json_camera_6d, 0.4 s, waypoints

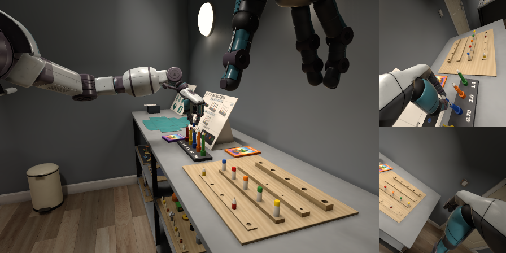R 115 -66 307, 2 97 23, 93 -10 35, 119, tips 21 -14 152, 30 130 154, 6 130 155. L 26 -26 1213, 5 97 23, -89 -6 46, 0, tips 22 -43 153, 25 -69 155, 9 -56 79. Base. Camera 415, -2 -97 -23
{"right": {"position": [0.115, -0.066, 0.307], "rotation": [-0.368, -0.212, 0.905, 0.930, -0.102, 0.354], "gripper": 0.119, "thumb": [0.021, -0.014, 0.152], "index": [0.030, 0.130, 0.154], "middle": [0.006, 0.130, 0.155]}, "left": {"position": [0.026, -0.026, 1.213], "rotation": [-0.458, 0.223, -0.861, -0.888, -0.060, 0.456], "gripper": 0.000, "thumb": [0.022, -0.043, 0.153], "index": [0.025, -0.069, 0.155], "middle": [0.009, -0.056, 0.079]}, "base": [0.000, 0.000, 0.000]}

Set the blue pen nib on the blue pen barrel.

{"right": {"position": [0.115, -0.066, 0.306], "rotation": [-0.369, -0.211, 0.905, 0.929, -0.100, 0.355], "gripper": 0.119, "thumb": [0.021, -0.014, 0.152], "index": [0.030, 0.130, 0.154], "middle": [0.006, 0.130, 0.155]}, "left": {"position": [0.027, -0.024, 1.214], "rotation": [-0.457, 0.233, -0.858, -0.887, -0.041, 0.461], "gripper": 0.000, "thumb": [0.023, -0.053, 0.150], "index": [0.025, -0.061, 0.152], "middle": [0.009, -0.055, 0.079]}, "base": [0.000, 0.000, 0.000]}
